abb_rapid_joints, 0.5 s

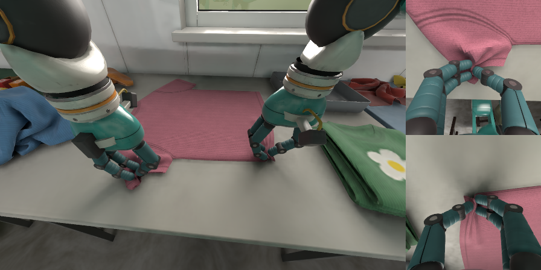R joints 77 49 -85 110 74 -72 -10, 387 -121 796, 0 1 -100, 1 100 1, 2, tips 0 -8 141, 12 11 144, -12 10 143. L joints 67 55 -79 126 -115 79 -4, 315 149 795, 0 0 -100, -2 -100 0, 0, tips 0 7 140, 12 -10 143, -12 -10 143. Torso joints 478. Base. Head 5 45. Camera 189 7 1034, 70 6 -71, 9 -100 0
T_ROB_R: MoveAbsJ [77.5,49.2,-85.4,109.9,73.7,-72.4,-10.0], vmax, fine, tool0;
T_ROB_R: g_MoveTo 1.8;
T_ROB_R: Set_thumb [0.0,-8.2,140.6];
T_ROB_R: Set_index [11.5,10.8,143.7];
T_ROB_R: Set_middle [-11.5,10.5,143.5];
T_ROB_L: MoveAbsJ [66.9,55.2,-79.4,125.9,-115.3,79.5,-4.1], vmax, fine, tool0;
T_ROB_L: g_MoveTo 0.0;
T_ROB_L: Set_thumb [0.0,7.1,140.3];
T_ROB_L: Set_index [11.5,-10.2,143.1];
T_ROB_L: Set_middle [-11.5,-9.7,143.0];
Set_torso [478.1];
Set_base [0.0,0.0,0.0];
Set_head [5.1,45.0];

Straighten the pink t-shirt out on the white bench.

T_ROB_R: MoveAbsJ [77.6,48.5,-85.4,109.6,73.8,-72.6,-9.7], vmax, fine, tool0;
T_ROB_R: g_MoveTo 18.4;
T_ROB_R: Set_thumb [0.0,-18.7,146.4];
T_ROB_R: Set_index [11.5,17.2,147.2];
T_ROB_R: Set_middle [-11.5,16.8,146.9];
T_ROB_L: MoveAbsJ [66.9,55.2,-79.4,125.8,-115.2,79.4,-4.2], vmax, fine, tool0;
T_ROB_L: g_MoveTo 19.9;
T_ROB_L: Set_thumb [0.0,19.9,146.3];
T_ROB_L: Set_index [11.5,-18.2,147.0];
T_ROB_L: Set_middle [-11.5,-16.7,147.2];
Set_base [-0.1,0.2,0.0];
Set_head [5.0,45.0];
